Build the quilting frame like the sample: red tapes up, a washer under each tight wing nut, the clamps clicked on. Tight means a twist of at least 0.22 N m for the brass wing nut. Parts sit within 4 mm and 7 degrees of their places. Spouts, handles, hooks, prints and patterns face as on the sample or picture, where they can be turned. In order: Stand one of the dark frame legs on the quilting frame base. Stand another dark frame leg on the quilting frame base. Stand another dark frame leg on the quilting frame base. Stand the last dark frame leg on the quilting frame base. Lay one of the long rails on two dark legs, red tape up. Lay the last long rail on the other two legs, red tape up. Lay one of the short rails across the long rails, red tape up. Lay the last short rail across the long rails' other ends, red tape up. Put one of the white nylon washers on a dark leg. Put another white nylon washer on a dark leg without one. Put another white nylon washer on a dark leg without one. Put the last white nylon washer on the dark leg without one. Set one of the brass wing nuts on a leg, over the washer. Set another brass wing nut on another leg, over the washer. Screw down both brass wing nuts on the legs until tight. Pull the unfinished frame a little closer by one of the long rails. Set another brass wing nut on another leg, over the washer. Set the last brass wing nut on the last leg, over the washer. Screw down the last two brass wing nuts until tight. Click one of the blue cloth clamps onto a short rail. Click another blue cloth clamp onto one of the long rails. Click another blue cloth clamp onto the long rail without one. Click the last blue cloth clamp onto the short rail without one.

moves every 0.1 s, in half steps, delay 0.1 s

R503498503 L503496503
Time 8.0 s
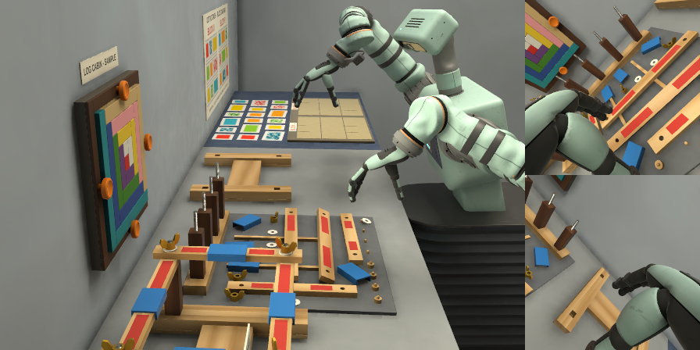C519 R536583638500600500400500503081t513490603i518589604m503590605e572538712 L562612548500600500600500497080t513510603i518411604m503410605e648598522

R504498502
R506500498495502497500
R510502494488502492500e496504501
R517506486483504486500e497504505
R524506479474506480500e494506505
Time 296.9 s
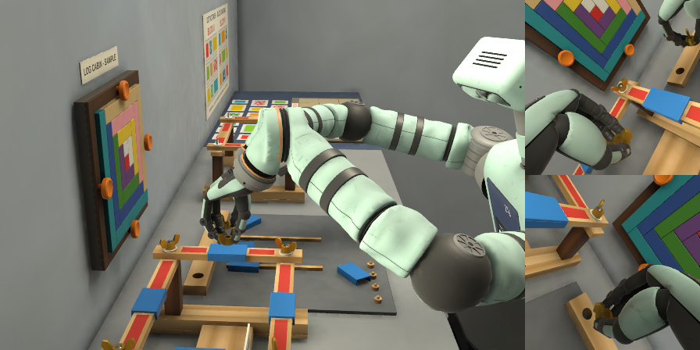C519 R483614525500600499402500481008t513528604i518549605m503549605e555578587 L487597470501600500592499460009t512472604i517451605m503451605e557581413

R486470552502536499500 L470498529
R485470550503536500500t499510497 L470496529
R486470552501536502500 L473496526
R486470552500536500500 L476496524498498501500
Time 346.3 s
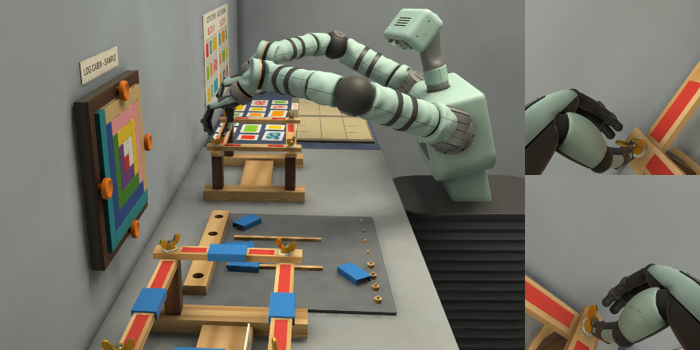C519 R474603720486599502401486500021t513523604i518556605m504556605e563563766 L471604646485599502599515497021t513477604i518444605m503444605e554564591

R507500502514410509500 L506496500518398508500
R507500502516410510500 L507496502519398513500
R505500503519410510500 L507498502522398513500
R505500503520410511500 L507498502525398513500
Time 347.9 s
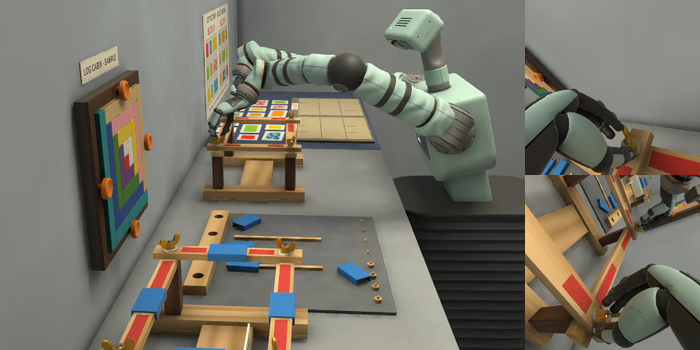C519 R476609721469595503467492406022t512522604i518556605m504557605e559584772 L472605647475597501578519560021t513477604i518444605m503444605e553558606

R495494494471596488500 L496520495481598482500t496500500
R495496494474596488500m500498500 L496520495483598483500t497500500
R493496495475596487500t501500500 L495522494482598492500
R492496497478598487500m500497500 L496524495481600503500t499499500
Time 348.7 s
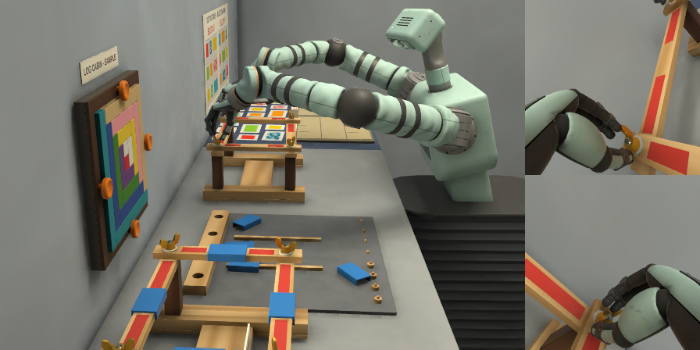C519 R475608720484599501406485530022t513522605i518556605m503557606e560566762 L472605646474597502563518424023t512480605i516444605m503444605e554576584

R498498504482600516500m500496499 L498522501469596513500t500496499i502500501
R500498506479598516500e481488414 L497524503466594513500
R502500506476596515500e484492408 L498526504464594513500t500496499
R504500505473594515500 L500526503465588512500i503499501
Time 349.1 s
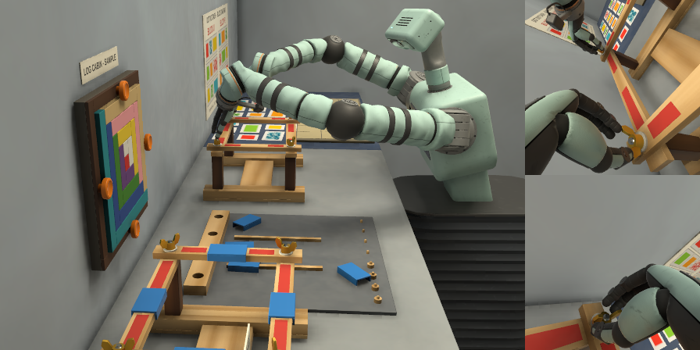C519 R474608721472596501454486588021t513522605i518556605m504556605e557563745 L471604647464593503495502400020t512478604i516446604m503444605e547581595

R503500500474584512500 L500528500477556507500
R503500497475574511500 L497528497489520502500t500501500i503494502
R505502496479560510500t500501500e493518431 L498528491493504501500i503490504
R500500494488532505500 Li503487505
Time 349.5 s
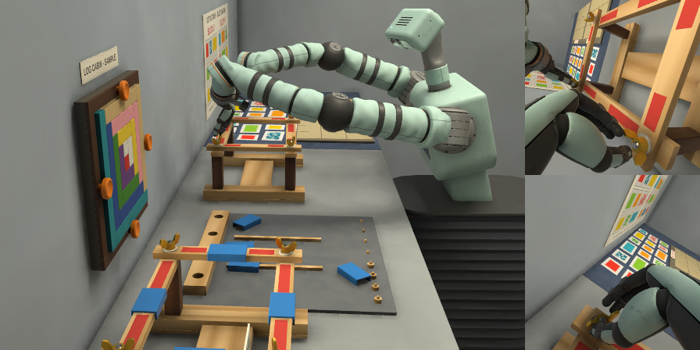C519 R474608722464593502510502599021t513521605i518556605m503555605e555566729 L472604648462592504471492405015t512476604i517453602m503444605e545580604

Rm500499499 Li503485505
L493526492i503483505
R500502497 Li504481505
Rm500497498 Li504479505
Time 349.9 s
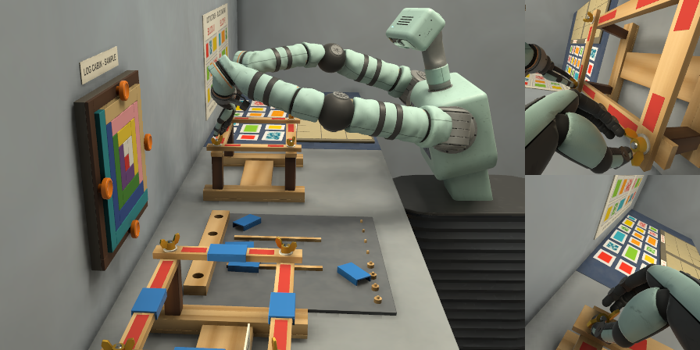C519 R474608722463593502514504599022t513522605i518556605m504557605e555567727 L472604648462592503471492405016t512477604i518453603m503444605e545580604

Li504477505
R499500496503494497500m499496499 L493528492499496498500i504475504
R499500496509476495500 L492528491505478496500i504474504
R497500497513460494500m500495499 L492528491512460495500i504473504
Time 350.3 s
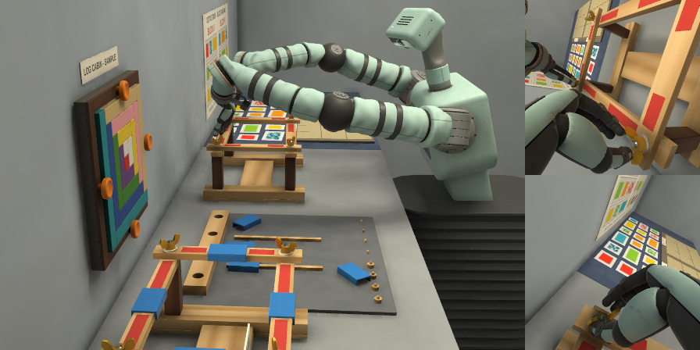C519 R474608722465594502506500600021t513523605i518556605m503557605e555565729 L472604647463593503479494402017t512477604i518450604m503444605e546580601

R497500497516454491500 L492528494516454494500i503473503
R499496498515456490500 L490524495515456493500i503473502
R497478500512460492500e511476525 L492506499512462492500i503474501
R497468500512456492500m500498499 L493492504512458492500i503476501
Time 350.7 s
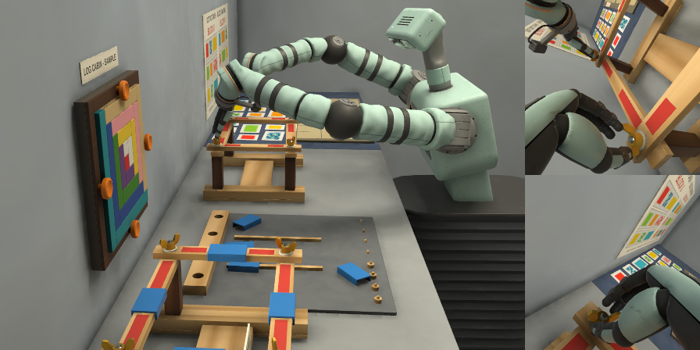C519 R474606721470595502472489595020t513523605i518556605m503554605e557560737 L471604645468595503512507401022t512477604i519440606m503444605e549582591

R500478503516438488500 L497490505516438491500
R505488503519420486500m500502501 L504488502521418487500i498511500
R511494501519412486500m500503501 L510490499522410486500i497520499
R508498501517410486500 L507494499522410486500i497520499
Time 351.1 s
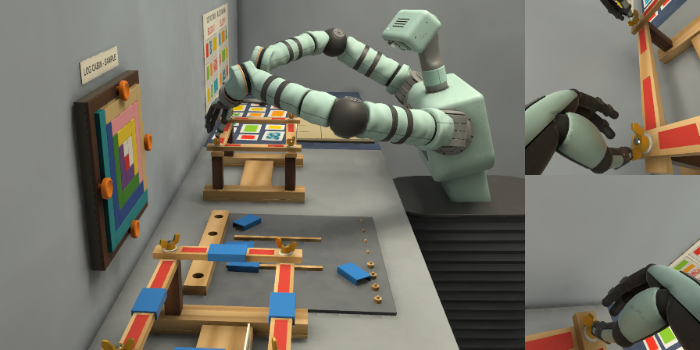C519 R474603721479598502424483562020t513523605i518556605m503554605e561557752 L470603646476597500565516426026t512477604i519433607m503444605e553576584

R503502500514410485500 L501500502519410486500
R498504501514408488500e507532560 L500502503519408486500
R501504504513408497500 L501500502516406491500
R507500502512410505500 L503498500515406495500
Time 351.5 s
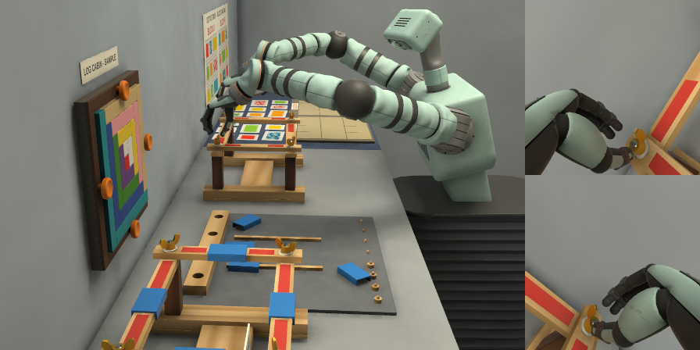C519 R474603720485599502401485496021t513523605i518556605m503556605e564563767 L471603646485599501598515488021t512477604i518443606m503444605e554566590

R508500503514410509500 L507498502517408504500
R505502503518410511500 L507498502516408510500e488472574
R505504503520410511500 L506498500518406511500
R505504503522410510500 L506498500520406511500
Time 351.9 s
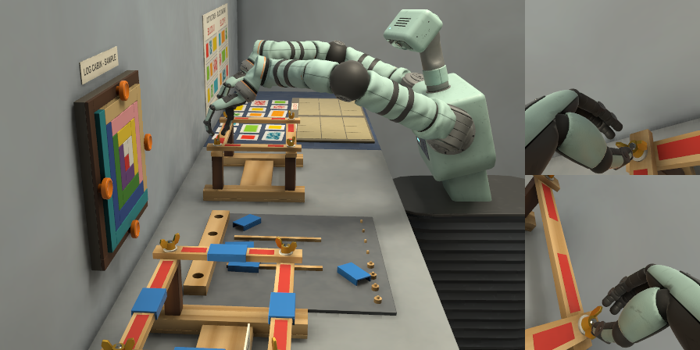C519 R475603721476597503429484432021t513523605i518556605m503556605e564573774 L471603646478597502580517557021t512477604i518443606m503444605e553559604

R504502502525410510500 L507500502523408512500
R504502502526412512500 L507502502526408512500
R506502500529412512500 L507500502529410512500
R506502500529422512500 L507502502526420509500e492524589
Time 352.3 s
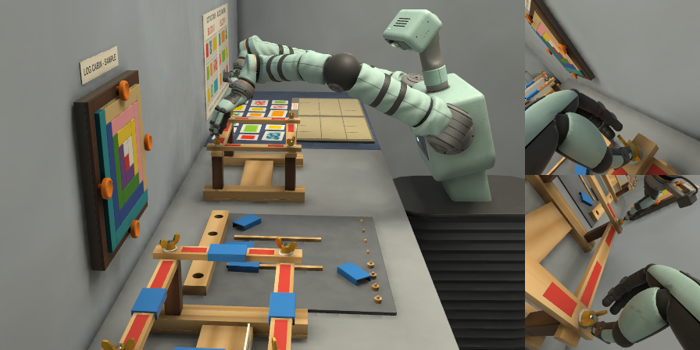C519 R475604722466594501489498401021t513523605i518556605m503556605e557581766 L471603646467594502523506597021t512477604i518443606m503444605e551559621

R504508499522450507500 L506510500518448506500e499514572
R506516498513474502500 L504514502510476505500e503508543
R506520498 L504522499504492502500t501501501e497510527
R502522499499510498500 L502528499497506497500i500501500
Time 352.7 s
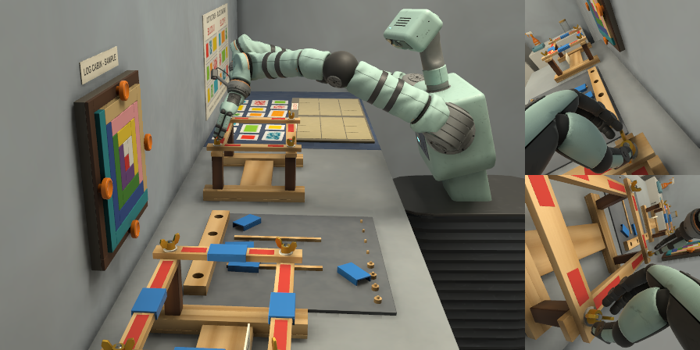C519 R476607722462593502515508401021t513523605i518556605m503556605e555581760 L472604646462592502497497600020t514477604i518444606m503444605e552559631

R497514497483546493500 L497528500486536491500
R495506497475568490500 L496528498480554489500t497502501i499501500
R493500495483554486500 L496528498485544492500t494503501
R493498495490532482500 L495526497491528492500t491505501
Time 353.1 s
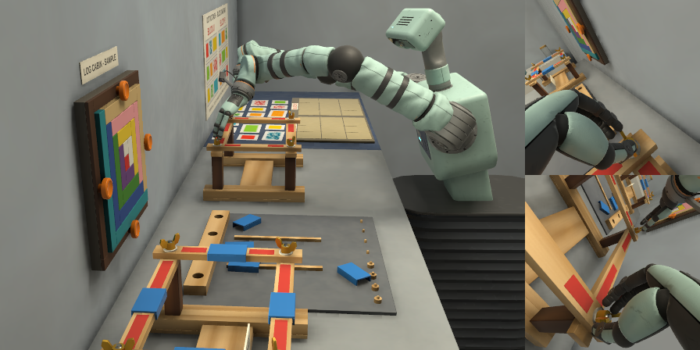C519 R476609722470595502478496403022t512522605i518556605m504557605e558583768 L472605647466594502525507596017t521473604i518444606m503444605e553555625

R493498495493524482500 L493526495492520494500t488506502
R492498497496524483500 L495526494492518494500t486508502
R492498497494524481500 L496526495492520494500t484508501
R493498498494524481500 L496526495492520494500t482509501
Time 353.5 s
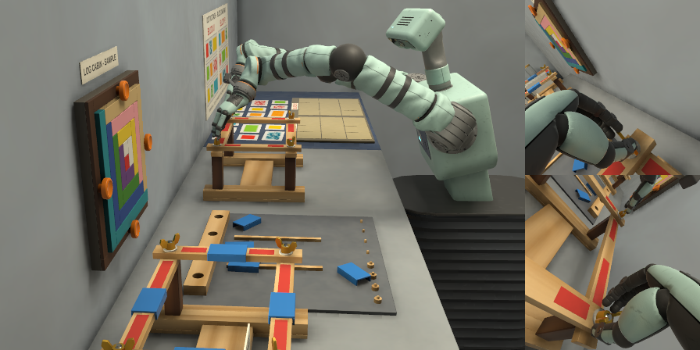C519 R476608721484599502460495409023t512521605i518556605m504557605e556581765 L472605647468595503539510592016t521473604i517444606m503444605e554554622

R493498498497524481500t501502499 L496528495491520492500t480510501
R493500498497524484500 L496528495489520491500t480511501
R495500497496524490500t501503499m499498500 L495528494491522484500t480512500
R496500498499526493500 L493528492492526475500t480513500
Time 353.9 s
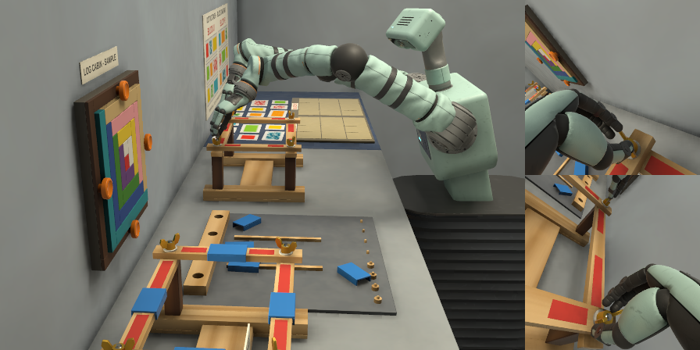C519 R476608721496600500444497418023t512521604i518556605m504557605e556580763 L472604647474597503552511584015t514472603i517444606m503444605e554554619

R494500500500526494500m499497500 L492528494492528473500t482514500
R494498500500526497500t502504500 L493528495490526474500t486516501
R497498500500526497500 L496526495492526475500t488518501
R497498500500532497500 L499526496493532477500t490519501i500499500
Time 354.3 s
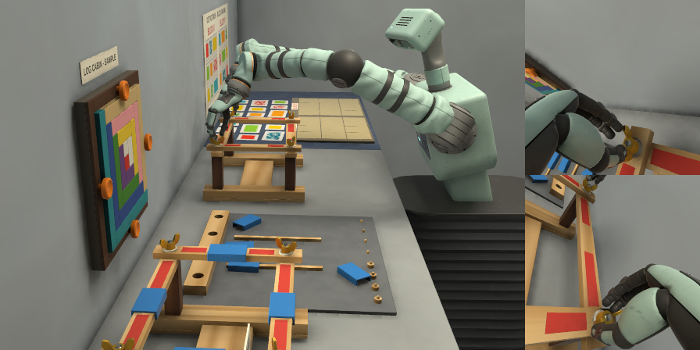C519 R475608721499600500429499430022t512522605i518556605m504557606e557578765 L471604646493600502569503573015t508473603i518445605m503444605e551558619

R497498500500550497500 L500526497495548485500t491519501
R497500500502568499500t502504499m499497499 L502526499498560494500t492518501
R496500501500576500500t502505499 L503526497499566498500t495517501e502510435
R496500501500576500500t503505499 L503528497499566498500t496517501i501497501e503516436
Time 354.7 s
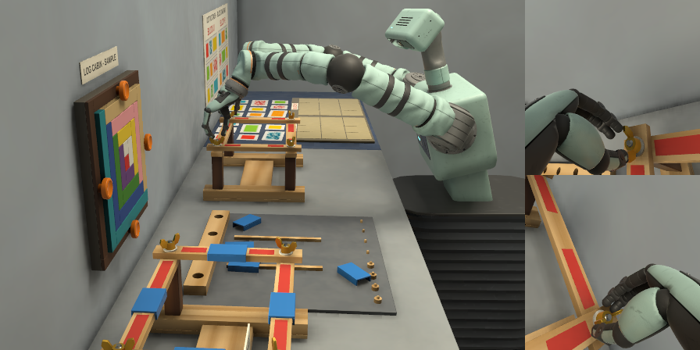C519 R475608720500600499405500469023t511521605i518556605m504558606e560571766 L471605645498600501592502540030t502487605i517445604m503444605e552558608

R495500504502576499500 L501526502497566497500t508495500
R495500507501568502500t505505499m499495499e496462456 L500526503499558496500t510488500
R497500508501540502500t507506499m499494498e498476470 L500524506499536496500t509487500
Rt509507499m498493498e497494487
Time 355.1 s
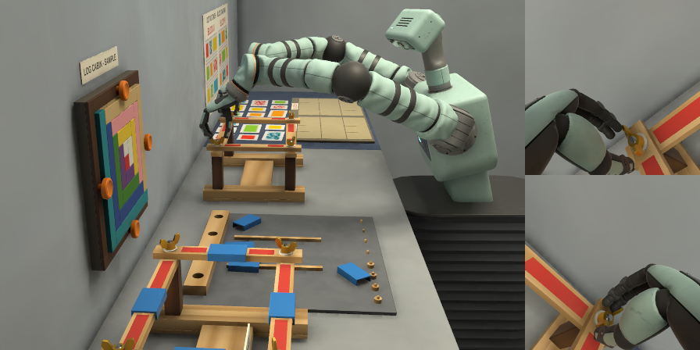C519 R474608719499600500401499513025t507520604i518556605m504559606e560564759 L470605644497600501600503503024t510481605i517445604m503444605e553562598

Rt510508499
Rt511508499m498492498 Li502496503
Rt512509499m498492497 L504524510
Rt513509499 L504524510498518494500i502495503
